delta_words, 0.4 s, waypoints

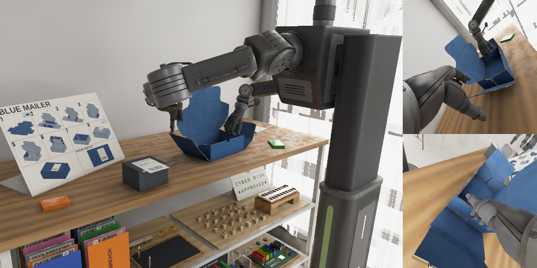R 184 426 1518, 15 98 15, -71 22 -67, 0, tips 54 81 67, 19 70 88, 4 71 93, -12 65 89, -26 58 77. L -88 313 1229, 9 96 26, -31 28 -91, 77, tips 13 4 105, 18 -83 106, 3 -86 106, -10 -85 102, -24 -85 87. Base. Camera 487, 1 27 96, 100 -2 0

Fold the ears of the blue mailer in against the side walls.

R right 2 down 10 away 1 tipaway 1 tipright 2t500500499i501503503m500500500r499502501l500500500 L left 19 down 77 near 23 tipaway 4 ccw 3 tipright 1 close 6t500498500i500499499m500504500r500503500l500501500
